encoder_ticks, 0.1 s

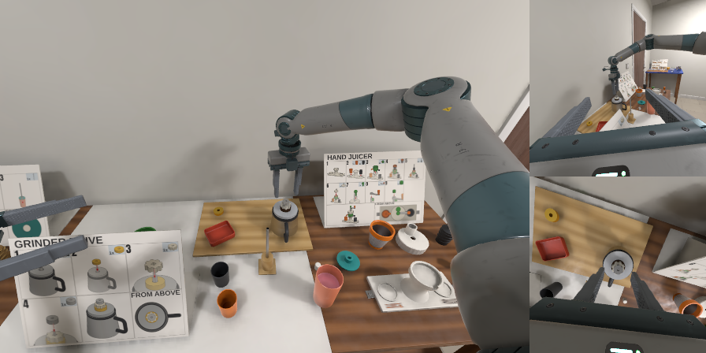R joints 104 38 -123 80 -74 68 44, 698 -321 194, 0 0 -100, -14 -99 0, 62. L joints 26 23 17 117 -77 90 -29, 540 198 401, 24 -97 -9, -97 -25 7, 128. Torso joints 865. Base. Camera 138 -31 726, 75 -28 -59, -35 -94 0
3235,2479,644,2964,1204,2825,2552,62,2340,2307,2237,3384,1173,3073,1722,128,865,0,0,2048

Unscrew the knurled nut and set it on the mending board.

3223,2479,643,2962,1198,2815,2553,49,2340,2307,2237,3384,1173,3073,1722,128,865,0,0,2048
